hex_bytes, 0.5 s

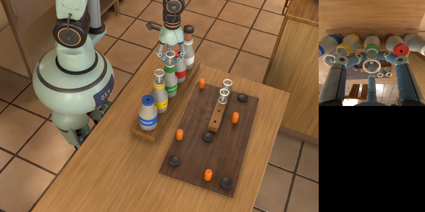R 52 908 1026, -1 100 0, 83 1 56, 31, tips 0 -23 147, 20 12 147, -22 12 147. Base. Camera 1145, 1 76 65, 100 -1 0

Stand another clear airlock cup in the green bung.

8028028D3800800800E2480078C82D88084F84778685283E800800800
